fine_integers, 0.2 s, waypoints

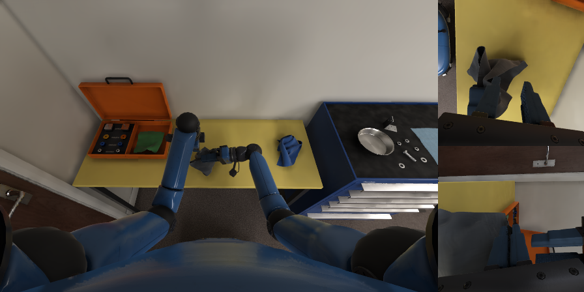R 499 67 154, 0 96 -26, -17 26 95, 7. L 544 103 199, 24 0 -97, 97 0 24, 35. Base. Head 0 57. Camera 100 0 887, 54 0 -84, 0 -100 0
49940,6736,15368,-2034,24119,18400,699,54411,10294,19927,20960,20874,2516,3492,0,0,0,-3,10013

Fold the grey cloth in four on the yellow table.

49919,6743,15387,-2037,24116,18398,491,54701,11140,21703,20558,20471,3208,3492,11,1,0,-7,10012
